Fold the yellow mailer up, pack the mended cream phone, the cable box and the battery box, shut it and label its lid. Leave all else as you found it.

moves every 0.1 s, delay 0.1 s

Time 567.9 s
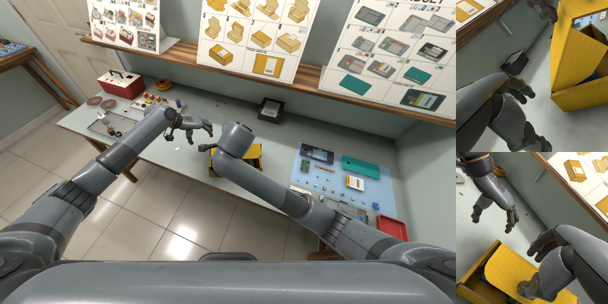C555 R501626343499600509498491600045t517516624i526578625m506578624r485578621e571615268 L472648374515599507411517457077t517500624i528406625m506406625r483406621e409598281 E500554

L528514491501500500500
Rt500499499 L519511493
L510506495
L503501498
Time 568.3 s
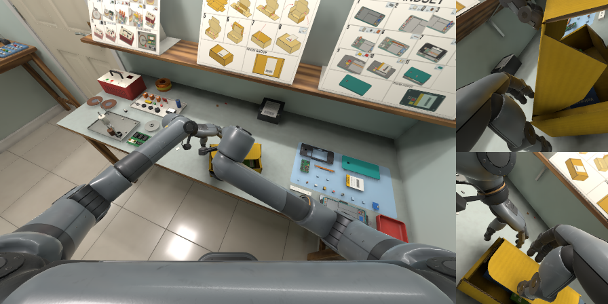C555 R501627343499600509498491600045t517516624i526578625m506578624r485578621e571615267 L484654370515599507411517457077t517500624i528406625m506406625r483406621e414602280 E500554

hold
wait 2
Rt500499501
hold
L500499499
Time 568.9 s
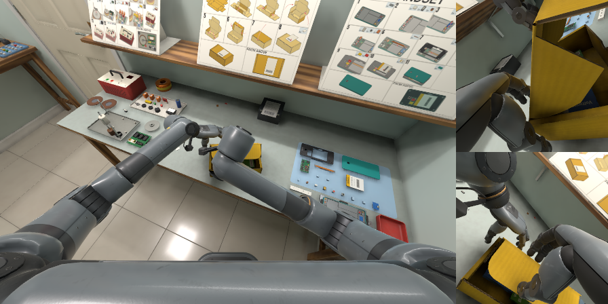C555 R501627343499600509498491600046t517515623i526578625m506578625r485578621e571615267 L485655370515599508411517457077t517500624i528406625m506406625r483406621e414603280 E500554

hold
hold
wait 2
R500502499501500500500t500501500 L501500499
R500509498506500500500
